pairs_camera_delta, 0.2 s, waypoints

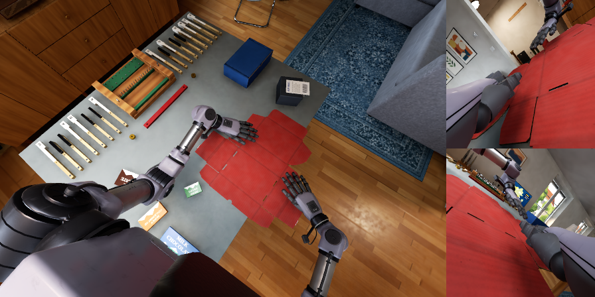R 303 210 753, -17 -9 98, -36 -92 -14, 29, tips 55 104 74, 30 143 97, 5 154 102, -20 145 98, -44 122 85. L 64 -50 831, 30 36 88, -93 -9 36, 29, tips 55 -104 75, 30 -143 97, 5 -152 103, -20 -145 97, -44 -122 85. Base. Camera 1522, 0 -31 -95

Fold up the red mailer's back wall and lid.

R: position x=+113 y=+17 z=+22 rotation rx=+6.0 ry=-1.9 rz=+2.2 grip=-1 thumb thumb_x=+0 thumb_y=+0 thumb_z=+0 index index_x=+0 index_y=+0 index_z=+0 middle middle_x=+0 middle_y=+0 middle_z=+0 ring ring_x=+0 ring_y=+0 ring_z=+0 little little_x=+0 little_y=+0 little_z=+0 | L: position x=-44 y=+144 z=-40 rotation rx=-0.4 ry=-0.6 rz=-1.6 grip=+1 thumb thumb_x=+0 thumb_y=+0 thumb_z=+0 index index_x=+0 index_y=+0 index_z=+0 middle middle_x=+0 middle_y=-1 middle_z=-1 ring ring_x=+0 ring_y=+0 ring_z=+0 little little_x=+0 little_y=+0 little_z=+0 | base forward=-1 left=+1 turn_left=+0.0
